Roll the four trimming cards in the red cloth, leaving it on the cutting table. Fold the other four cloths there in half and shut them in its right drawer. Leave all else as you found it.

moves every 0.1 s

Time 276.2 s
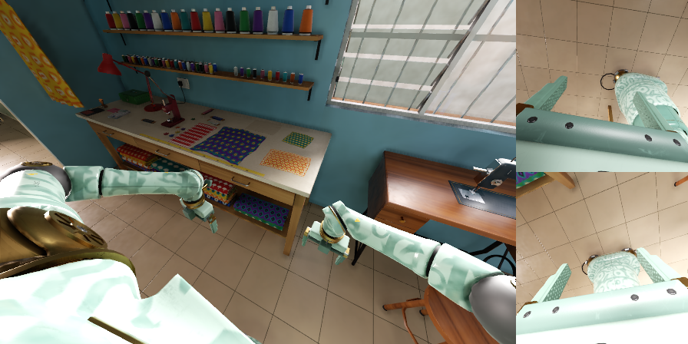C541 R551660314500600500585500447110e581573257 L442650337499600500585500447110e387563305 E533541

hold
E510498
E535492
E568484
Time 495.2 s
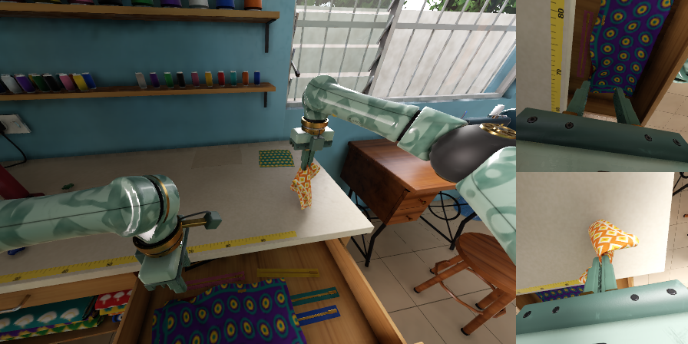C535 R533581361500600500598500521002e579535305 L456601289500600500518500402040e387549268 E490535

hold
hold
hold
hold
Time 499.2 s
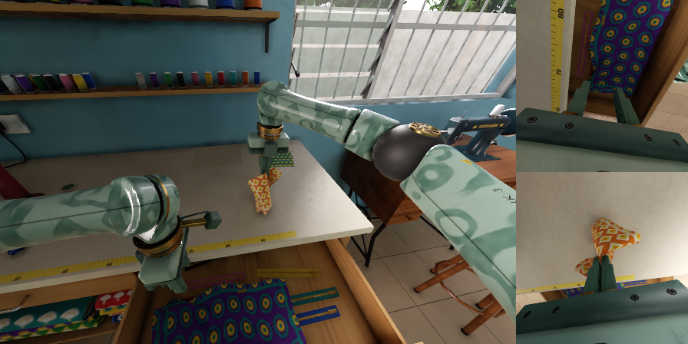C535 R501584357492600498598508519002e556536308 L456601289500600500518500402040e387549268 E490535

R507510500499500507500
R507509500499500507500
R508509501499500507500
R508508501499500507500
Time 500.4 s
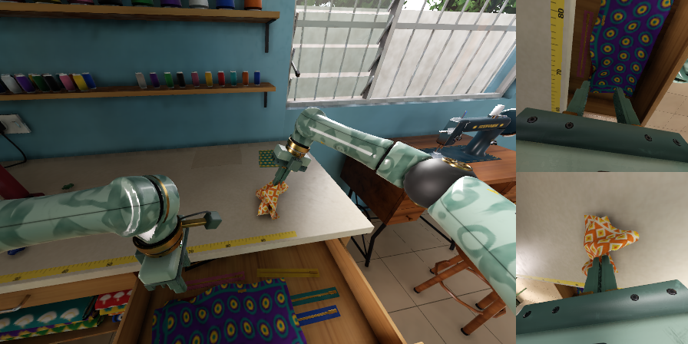C535 R511596359461592493590540517002e576551306 L456601289500600500518500402040e387549268 E490535

R508508501499500507500
R508508501499500507500
R508508501499500507500
R508508501499500507500
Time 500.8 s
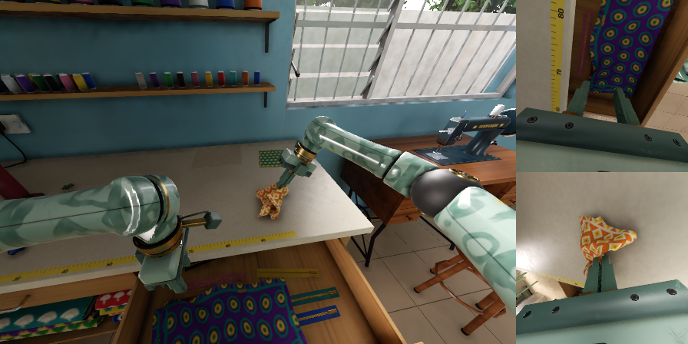C535 R514600360452587491585549516002e580555304 L456601289500600500518500402040e387549268 E490535

R508508501498500507500
R508508501499500506500
R508508501499500506500
R508507501499500507500
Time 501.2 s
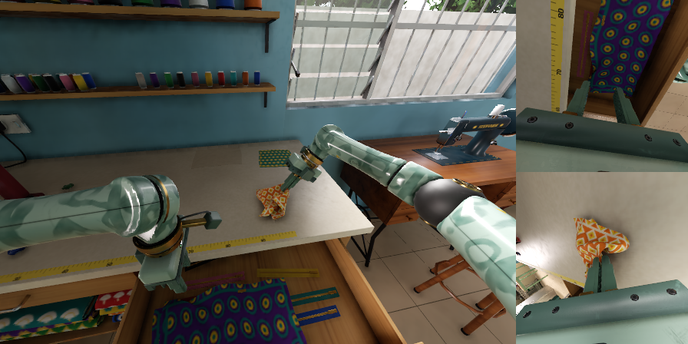C535 R518604360443582489580558515002e583560303 L456601289500600500518500402040e387549268 E490535

R508507501499500507500
R509508501499500506500
R508507501499500506500
R509508500499500507500
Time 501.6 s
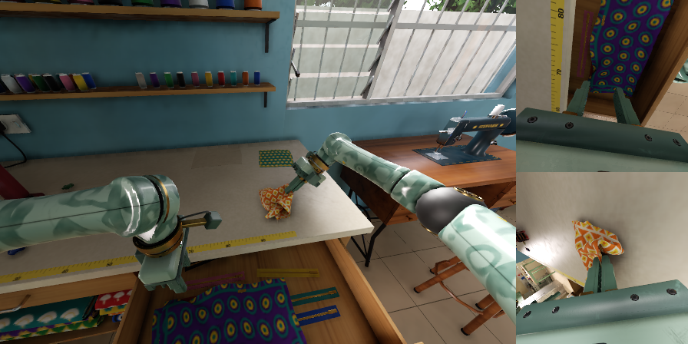C535 R521607361436575488574566514002e585564301 L456601289500600500518500402040e387549268 E490535

R508507500499500507500
R508508501499500506500
R505504501
hold
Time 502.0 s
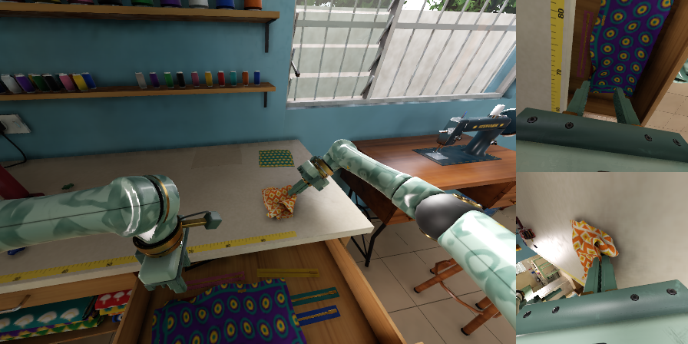C535 R524610361430571487569571513002e585567300 L456601289500600500518500402040e387549268 E490535

hold
hold
hold
R500500499500500500510
hold
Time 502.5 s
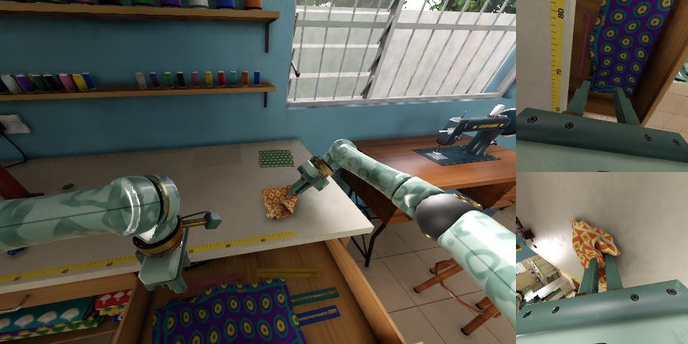C535 R524610361431571487569571513012e585567300 L456601289500600500518500402040e387549268 E490535

hold
R500499500
R500499500500500500512
hold
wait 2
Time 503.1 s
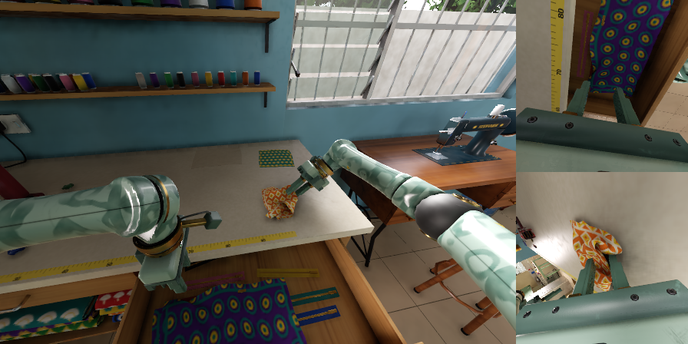C535 R524610361431571487569571513024e585567300 L456601289500600500518500402040e387549268 E490535

R502496500
R507492500
R510489501500500500503
R511488501
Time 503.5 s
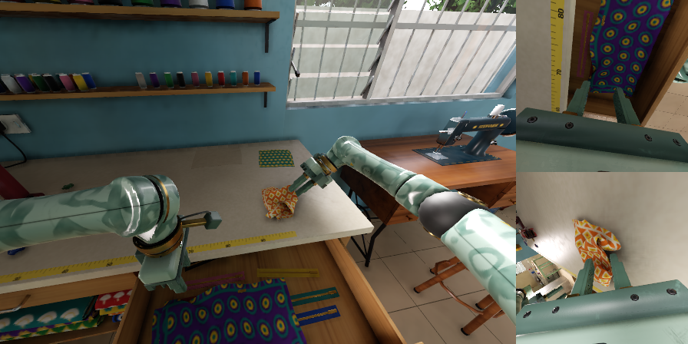C535 R527607362431571487569571513027e586565300 L456601289500600500518500402040e387549268 E490535

R509488500500500499506e506490500
R506488498500500496500
R503487496501500491512
R501486495503500487500
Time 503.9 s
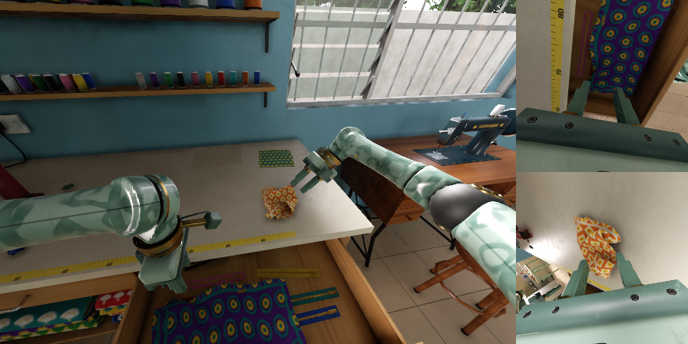C535 R529602361435575487574566514045e589561300 L456601289500600500518500402040e387549268 E490535

R500486494503500485512
R499486493503500485500
R497486493503500484511
R496487492502500484500
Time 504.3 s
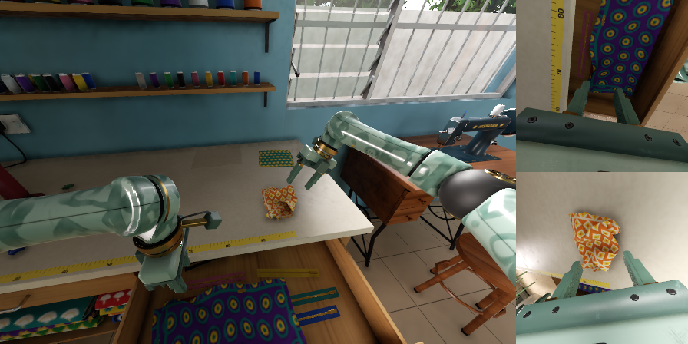C535 R529596359455589492587546516068e590553301 L456601289500600500518500402040e387549268 E490535

R493488489502500485514
R489490486503500485500
R485492485503499484514
R482493483502500484500
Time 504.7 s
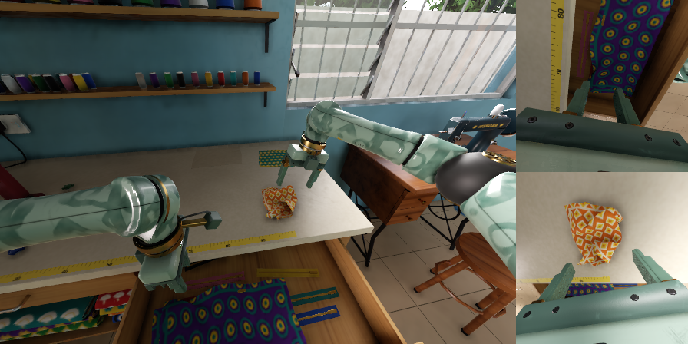C535 R523592353480598496596521518096e586546303 L456601289500600500518500402040e387549268 E490535

R482494482502500484514
R482494482503500484500
R486495486502500488500
R493497493
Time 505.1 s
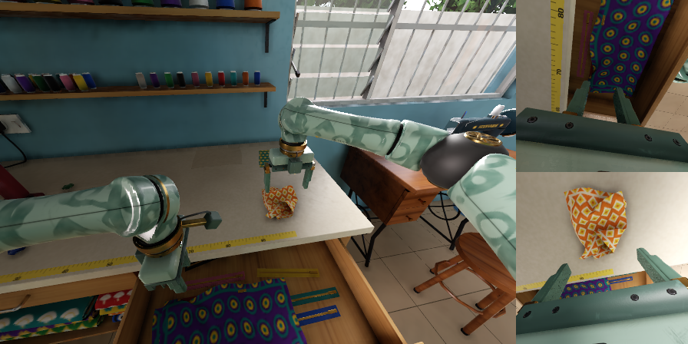C535 R517590346500600500598500518110e578539306 L456601289500600500518500402040e387549268 E490535

hold
hold
R510499503500495500493 L511498511501493499500
R520498506500491500486 L522496522502487497500
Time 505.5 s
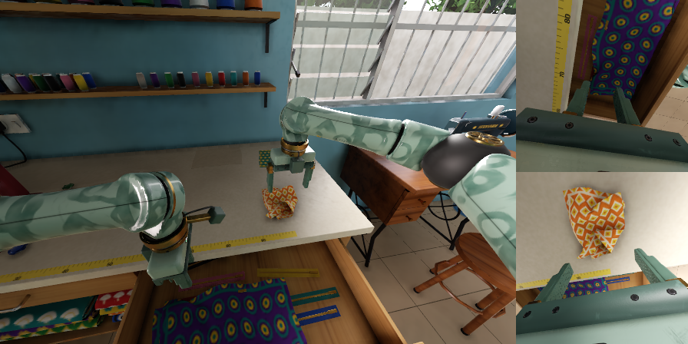C535 R520590347500600499597500523096e578539306 L460601292502600501525500403040e389549270 E490535

R525499508500490500500 L528495527502485496500
R525499508501490500493 L527494527503484496500
R524499508501490500500 L526494527503484496500
R524499508500491500492 L527495526503484496503
